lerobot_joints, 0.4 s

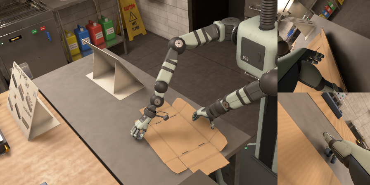R joints 92 15 42 62 22 13 -36, 677 -156 -4, 10 0 -99, 99 5 10, 0, tips 54 80 66, 19 61 85, 4 71 93, -10 59 85. L joints 108 23 41 114 4 3 -86, 407 -3 56, 1 -9 -100, -21 97 -9, 81, tips 13 9 104, 18 -88 105, 3 -88 105, -11 -88 102. Torso joints 754. Base. Camera 1104 931 1090, -31 -76 -58, -87 46 -14
{"right_j1.pos": 92.1, "right_j2.pos": 14.6, "right_j3.pos": 41.8, "right_j4.pos": 62.1, "right_j5.pos": 21.7, "right_j6.pos": 13.4, "right_j7.pos": -35.5, "right_grip.pos": 0, "right_thumb_x.pos": 54.1, "right_thumb_y.pos": 80.5, "right_thumb_z.pos": 66.5, "right_index_x.pos": 19.3, "right_index_y.pos": 61.0, "right_index_z.pos": 84.7, "right_middle_x.pos": 4.4, "right_middle_y.pos": 70.6, "right_middle_z.pos": 93.1, "right_ring_x.pos": -10.5, "right_ring_y.pos": 58.8, "right_ring_z.pos": 85.4, "left_j1.pos": 108.1, "left_j2.pos": 23.5, "left_j3.pos": 41.0, "left_j4.pos": 114.2, "left_j5.pos": 3.6, "left_j6.pos": 3.3, "left_j7.pos": -85.7, "left_grip.pos": 100, "left_thumb_x.pos": 12.5, "left_thumb_y.pos": 8.6, "left_thumb_z.pos": 103.5, "left_index_x.pos": 17.8, "left_index_y.pos": -87.7, "left_index_z.pos": 104.7, "left_middle_x.pos": 3.1, "left_middle_y.pos": -87.9, "left_middle_z.pos": 105.4, "left_ring_x.pos": -10.6, "left_ring_y.pos": -87.8, "left_ring_z.pos": 102.2, "t1.pos": 753.7, "forward.pos": 0.0, "left.pos": 0.0, "turn_left.pos": 0.0}

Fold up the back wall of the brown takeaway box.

{"right_j1.pos": 92.0, "right_j2.pos": 14.6, "right_j3.pos": 41.8, "right_j4.pos": 62.1, "right_j5.pos": 21.7, "right_j6.pos": 13.4, "right_j7.pos": -35.5, "right_grip.pos": 0, "right_thumb_x.pos": 48.5, "right_thumb_y.pos": 82.8, "right_thumb_z.pos": 66.0, "right_index_x.pos": 19.3, "right_index_y.pos": 54.6, "right_index_z.pos": 80.0, "right_middle_x.pos": 4.3, "right_middle_y.pos": 57.2, "right_middle_z.pos": 85.3, "right_ring_x.pos": -10.5, "right_ring_y.pos": 52.4, "right_ring_z.pos": 80.8, "left_j1.pos": 106.9, "left_j2.pos": 23.5, "left_j3.pos": 40.4, "left_j4.pos": 115.2, "left_j5.pos": 2.7, "left_j6.pos": 5.3, "left_j7.pos": -86.8, "left_grip.pos": 100, "left_thumb_x.pos": 12.8, "left_thumb_y.pos": 8.5, "left_thumb_z.pos": 104.1, "left_index_x.pos": 17.7, "left_index_y.pos": -87.7, "left_index_z.pos": 105.0, "left_middle_x.pos": 3.0, "left_middle_y.pos": -88.1, "left_middle_z.pos": 105.4, "left_ring_x.pos": -10.5, "left_ring_y.pos": -87.9, "left_ring_z.pos": 102.2, "t1.pos": 753.6, "forward.pos": 0.0, "left.pos": 0.0, "turn_left.pos": 0.0}
